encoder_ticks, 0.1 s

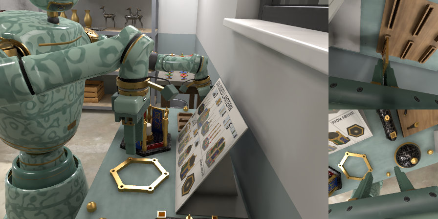R joints 112 59 -84 99 139 -125 82, 539 -333 222, 1 0 -100, 3 -100 0, 52. L joints 85 29 -64 75 89 -108 -95, 686 216 96, 29 6 -96, -20 98 1, 4. Torso joints 184. Base. Camera 709 -823 516, -19 91 -38, 98 22 3
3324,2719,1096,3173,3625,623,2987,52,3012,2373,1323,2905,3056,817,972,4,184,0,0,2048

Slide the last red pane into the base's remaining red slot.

3324,2720,1096,3173,3625,623,2987,52,3034,2375,1325,2914,3087,785,991,0,184,0,0,2048
